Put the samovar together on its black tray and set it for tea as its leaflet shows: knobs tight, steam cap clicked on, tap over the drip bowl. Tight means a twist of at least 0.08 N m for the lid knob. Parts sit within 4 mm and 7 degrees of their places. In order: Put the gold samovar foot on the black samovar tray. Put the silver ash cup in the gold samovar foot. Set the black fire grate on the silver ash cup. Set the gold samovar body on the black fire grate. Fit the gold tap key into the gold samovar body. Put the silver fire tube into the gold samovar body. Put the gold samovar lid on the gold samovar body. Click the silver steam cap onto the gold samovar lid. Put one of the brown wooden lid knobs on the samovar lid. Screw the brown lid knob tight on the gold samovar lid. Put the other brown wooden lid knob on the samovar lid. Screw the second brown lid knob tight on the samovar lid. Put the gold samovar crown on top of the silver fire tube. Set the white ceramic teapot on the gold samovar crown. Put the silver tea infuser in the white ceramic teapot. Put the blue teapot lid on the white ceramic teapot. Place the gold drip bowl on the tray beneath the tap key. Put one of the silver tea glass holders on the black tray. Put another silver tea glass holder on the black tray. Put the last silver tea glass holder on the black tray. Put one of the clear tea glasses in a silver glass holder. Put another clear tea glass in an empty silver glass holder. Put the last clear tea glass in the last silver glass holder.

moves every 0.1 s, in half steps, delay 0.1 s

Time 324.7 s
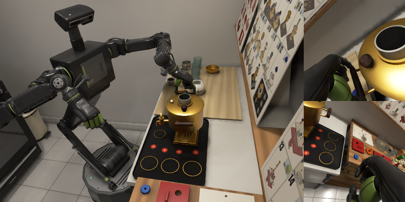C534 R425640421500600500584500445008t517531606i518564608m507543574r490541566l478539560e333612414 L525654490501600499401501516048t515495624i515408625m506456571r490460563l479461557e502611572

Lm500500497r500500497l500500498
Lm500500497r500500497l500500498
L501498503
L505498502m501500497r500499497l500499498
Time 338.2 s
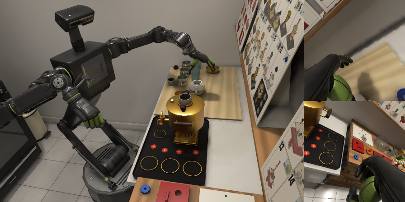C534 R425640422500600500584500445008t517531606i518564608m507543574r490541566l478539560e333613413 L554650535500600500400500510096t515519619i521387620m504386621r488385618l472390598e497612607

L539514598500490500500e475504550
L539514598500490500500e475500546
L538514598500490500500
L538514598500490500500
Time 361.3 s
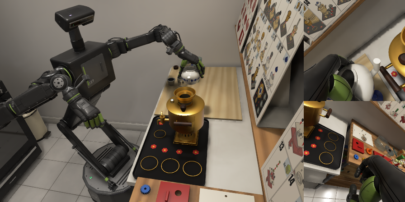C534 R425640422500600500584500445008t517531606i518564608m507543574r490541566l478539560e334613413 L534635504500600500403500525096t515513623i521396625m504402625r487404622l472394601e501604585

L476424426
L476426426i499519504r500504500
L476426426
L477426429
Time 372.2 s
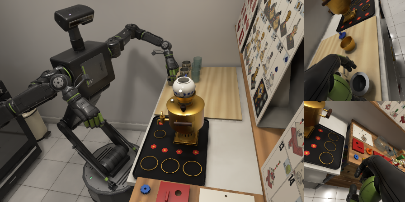C534 R425640422500600500584499445008t517531606i518564608m507543574r490541566l478539560e333613413 L511688596500600500473500596074t515498625i523408626m506408625r490460566l479461559e447615654

hold
hold
Lt500497500i500503500m500505500
hold
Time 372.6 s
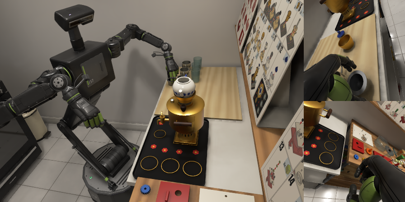C534 R425640422500600500584499445008t517531606i518564608m507543574r490541566l478539560e333613413 L511690596500600500473500596073t515497625i523409626m506409625r490460566l479461559e447615654

Lt500497500i500503500m500505500
Lt500497500i500503500m500505500
Lt500497500i500503500m500505500
Lt500497500i500503500m500505500
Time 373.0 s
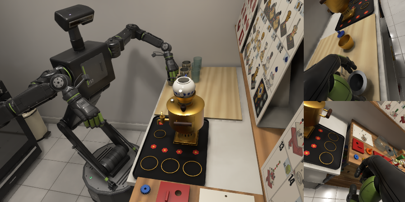C534 R425640422500600500584499445008t517531606i518564608m507543574r490541566l478539560e333613413 L511690596500600500473500596064t515493625i523413626m506417625r490460566l479461559e447615654

Lt500497500i500503500m500505500
Lt500497500i500504500m500505500
Lt500497500m500505500
Lt500501500i500504500m500499500
Li500504500m500499500
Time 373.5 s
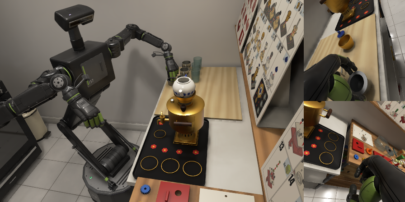C534 R425640422500600500584499445008t517531606i518564608m507543574r490541566l478539560e333613413 L511690596500600500473500596057t516491625i523418626m506421626r490460566l479461559e447615654

Li500505500
Li500505500
Li500502500
Lt500495499m500503499r500500499
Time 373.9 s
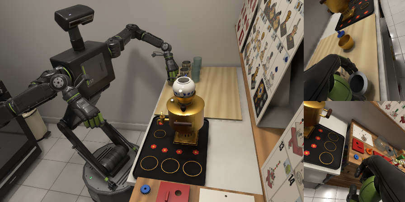C534 R425640422500600500584499445008t517531606i518564608m507543574r490541566l478539560e333613413 L511690596500600500473500596057t515493625i523422626m506420626r490460566l479461559e447615654

Lt500492500i500502499m500504499r500500497l500500498
hold
Lt500493500i500505499m500504499r500500497l500500497
Lr500500497
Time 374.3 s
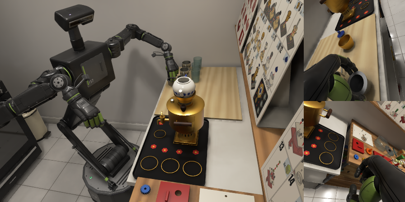C534 R425640422500600500584499445008t517531606i518564608m507543574r490541566l478539560e333613413 L511690596500600500473500596055t515491625i524422625m506421625r490460563l479461557e447615654

Lm500504500r500500497l500500498
Lr500500497l500499498
L501496498
L500480491
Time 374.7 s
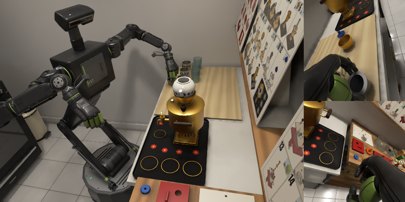C534 R425640422500600500584499445008t517531606i518564608m507543574r490541566l478539560e333613413 L511690596500600500473500596054t515491624i524423625m506422625r490460560l478460554e447615654

L496462481503498499500t501493500r500499499l500499498
L488444458
L483434435500496500500
L481430424500496500500r499499499e510502498
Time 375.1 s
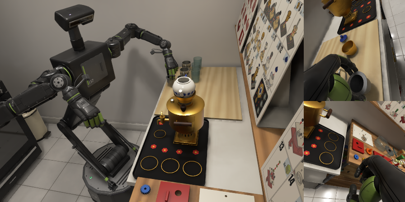C534 R425640422500600499584499445008t517531606i518564608m507543574r490541566l478539560e333613413 L509679588500600500471500596054t515491625i524423625m506422625r490459559l478459553e447613655

L481430419500496500500
L480428417500494500500
L479430419499494502500
L481430419499496502500
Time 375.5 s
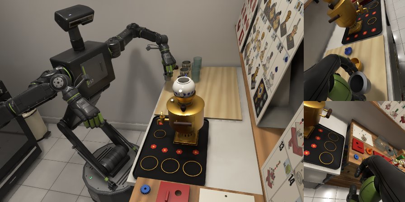C534 R425640422500600500584500445008t517531606i518564608m507543574r490541566l478539560e333613413 L505666572501600501468500595054t515491625i524423625m506422625r490459558l478459552e451614653

L479428419500496500500
L479430419500494500500
L482430418500494500500
L487430416500494500500
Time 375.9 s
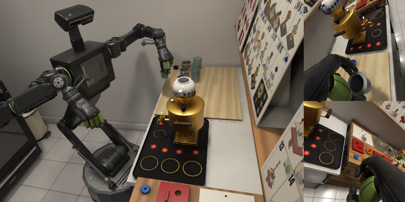C534 R425640422500600499584499445008t517531606i518564608m507543574r490541566l478539560e334613413 L501649553500600501464500593054t515491625i524423625m506422625r490459558l478459552e467615645

L493432413
L501434413500496500500e584486419
L509436412500494500500e579476410
L515440412500494500500e569474408
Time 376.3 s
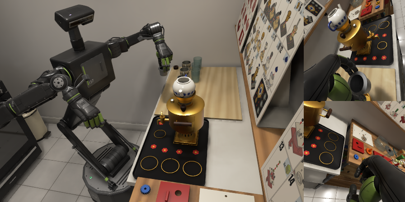C534 R425640422500600499584500445008t517531606i518564608m507543574r490541566l478539560e334613413 L501634534500600501461499592054t515491625i524423625m506422625r490459558l478459552e486612627

L522444411498496499500e558472403
L525444410498496499500
L525444410500496500500
L525444410500494500500
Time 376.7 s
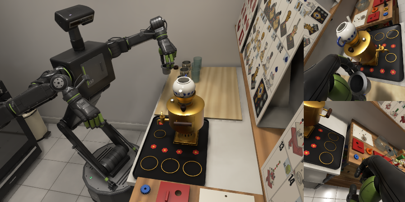C534 R425640422500600500584500445008t517531606i518564608m507543574r490541566l478539560e334613413 L506623514499600500458499591054t515491625i524423625m506422625r490459558l478459552e497606605

L526444411
L526444413499496497500
L526446413499494497500
L526444411e494454405
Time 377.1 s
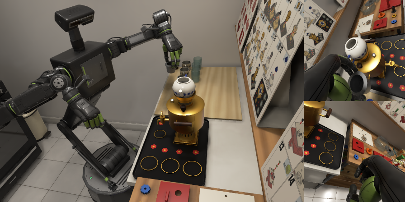C534 R425640421500600500584500445008t517531606i518564608m507543574r490541566l478539560e334613413 L511612497499600501455499589054t515491625i524423625m506422625r490459558l478459552e500600589

L526444413498496499500
L527444414498494499500
L528450412498494499500
L527464409499494497500
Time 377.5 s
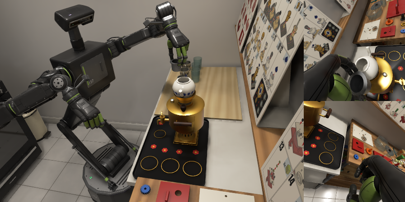C534 R425640421500600500584500445008t517531606i518564608m507543574r490541566l478539560e333613413 L517600475499600501451499587054t515491625i524423625m506422625r490459558l478459552e495588561

L526486413
L519518443497496497500
L511542476
L507534499498498499500
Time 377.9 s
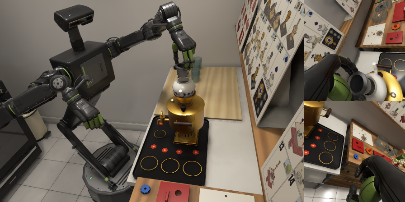C534 R425640421500600500584500445008t517531606i518564608m507543574r490541566l478539560e333613413 L521602461500600501449499586054t515491625i524423625m506422625r490459558l478459552e490588547

hold
hold
L497498503
Lt502492500i499504500m500504499r500499500
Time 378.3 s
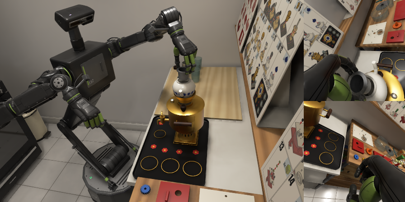C534 R425640422500600500584500445008t517531606i518564608m507543574r490541566l478539560e333613413 L521604461500600500448500586054t515491625i524423625m506422625r490459558l478459552e490589548

hold
hold
hold
Lt499493500
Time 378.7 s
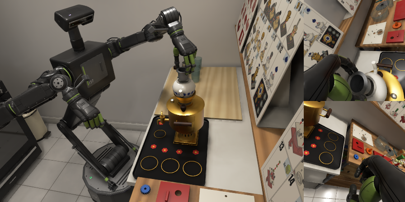C534 R425640421500600500584500445008t517531606i518564608m507543574r490541566l478539560e333613413 L521604461500600500448500586054t517491625i523423625m506422625r490458558l478459552e491589548

L499496508
hold
hold
hold
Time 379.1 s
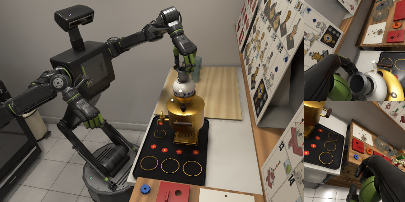C534 R425640421500600500584500445008t517531606i518564608m507543574r490541566l478539560e333613413 L521604462500600500448500586054t516492625i523423625m506422625r490458558l478459552e491589548

L497510501
L496522498
L497538501
L499546502e513520510
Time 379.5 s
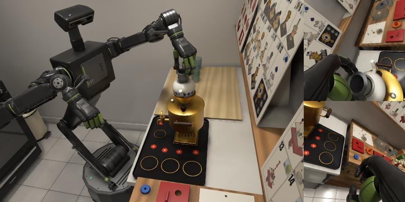C534 R425640421500600500584500445008t517531606i518564608m507543574r490541566l478539560e333613413 L521607461500600500448500586054t516492625i523423625m506422625r490458558l478459552e492591549

L501540503
L500526504
L498512504
hold
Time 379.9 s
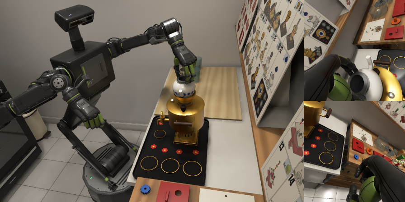C534 R425640421500600500584500445008t517531606i518564608m507543574r490541566l478539560e333613413 L521615461500600500448500586054t516492625i523423625m506422625r490458558l478459552e494595552

hold
Lt500496500i500502500m500502500
Lt501500500i500501500m500501500
Lt500502500i500498500m500498500
Lt500504500i500496500m500496500
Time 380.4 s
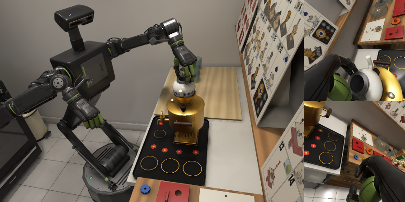C534 R425640421500600500584500445008t517531606i518564608m507543574r490541566l478539560e333613413 L521615461500600500448500586056t516493625i524422626m506422625r490458558l478459552e494595552

Lt499506500i500489500m500489500r500500502l500500502
L498498504t499504500i500489500m500490500r500501504
Lt499499500i500494500m500494500r500501504l501502503
Lr500501504l501502503
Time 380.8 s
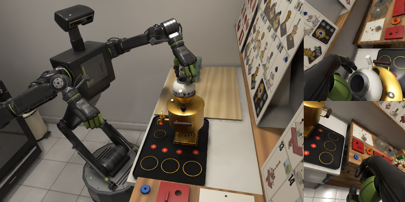C534 R425640421500600500584500445008t517531606i518564608m507543574r490541566l478539560e333613413 L521616461500600500448500586071t515498625i524411626m506412625r490459561l478459554e494595552

Lr500501503l500500503
Lr500501503l500500503
Lr500500502
Lr500500501
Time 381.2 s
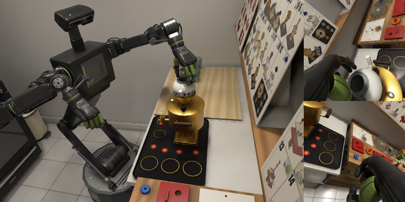C534 R425640421500600500584500445008t517531606i518564608m507543574r490541566l478539560e333613413 L521615461500600500448500586069t515495625i524411626m506411625r490460566l479461559e494595552

hold
Ll501501501
hold
L497498501
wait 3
L501482512
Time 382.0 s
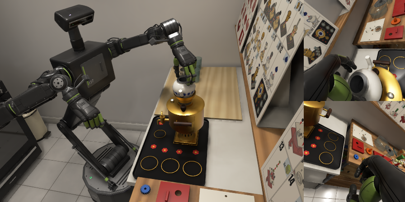C534 R425640421500600500584500445008t517531606i518564608m507543574r490541566l478539560e333613413 L521615461500600500448500586069t515495625i524411626m506411625r490460566l479461560e494595551

L505470524500498500500t500495500i500505500m500506500
L513480554500490500500t500489500i500511500m500512500
L522500584500482500500i500511500m500512500
L528514604500480500500t500490500i500511500m500512500
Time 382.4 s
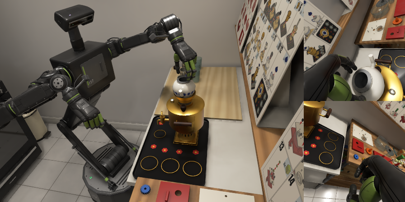C534 R425640421500600500584500445008t517531606i518564608m507543574r490541566l478539560e333613413 L523612468500600500444500583054t515488625i524419626m506420625r490460566l479461560e497594560

L529516607500480500500t500491500i500505500m500505500e519514596
L527516606500478500500t500492500i500506500m500505500e512510591
L524516603502478501500t500497500i500505500m500504500e505512588
L524522603502478501500i500502500m500501500
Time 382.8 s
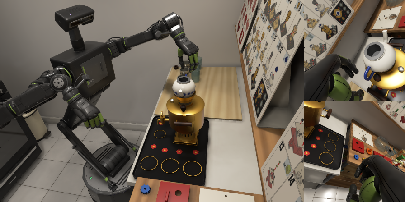C534 R425640422500600500584500445008t517531606i518564608m507543574r490541566l478539560e333613414 L529616491500600500432500573035t515478625i524428626m506428625r490460566l479461560e500597581

L525528601499478502500t500494499i500504499m500503499r500500499l500499499
L523544591499478502500t500498500i500501500m500501500r500500501l500499500
L520566577502478501500t500499500r500500501
L512586551502478501500l500500501
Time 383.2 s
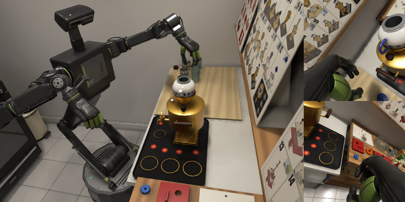C534 R425640422500600500584500445008t517531606i518564608m507543574r490541566l478539560e333613413 L534624511500600500421500561029t515475624i524431625m506431625r490460566l479461559e499604598

L506598527500478500500e496536533
L501604512500478500500r500500499e498534519
L498604504500478500500e501532503
L497608501500478500500
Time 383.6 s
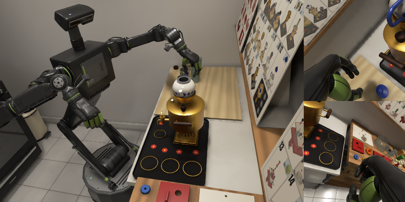C534 R425640422500600500584500445008t517531606i518564608m507543574r490541566l478539560e333613413 L536646516499600500412500547030t515476625i524431626m506431625r490460566l479461560e499612602

L497604501501478498500
L499604502501478498500
L499604502500478500500
L499588502500484500500
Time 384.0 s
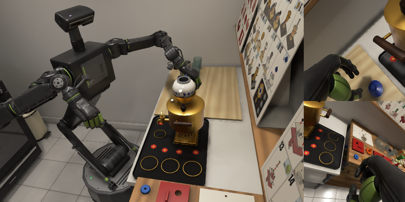C534 R425640422500600500584500445008t517531606i518564608m507543574r490541566l478539560e334613413 L536666516500600500406500533030t515476625i524431626m506431625r490460566l479461560e499619601

L497564501500490500500
L497534501500494500500e501508494
L499510502
hold
